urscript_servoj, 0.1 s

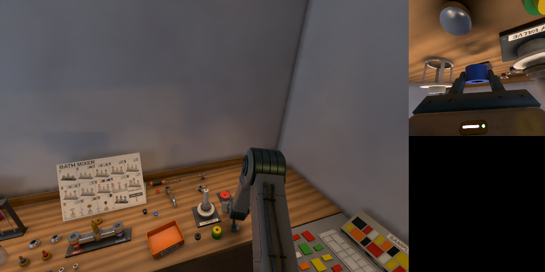R joints 16 53 6 111 5 -31 -8, 675 -119 72, 72 -14 -68, 19 98 0, 51. Torso joints 596. Base. Camera 14 134 840, 88 -15 -45, -16 -99 0
servoj([0.2732, 0.9253, 0.1022, 1.9291, 0.0798, -0.5381, -0.1388])
rq_move(138)
set_torso([0.596])
set_base([0.000, 0.000, 0.0000])

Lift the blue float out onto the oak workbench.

servoj([0.2892, 1.0154, 0.1155, 1.8933, 0.0753, -0.5913, -0.1551])
rq_move(151)
set_base([0.000, 0.000, 0.0003])
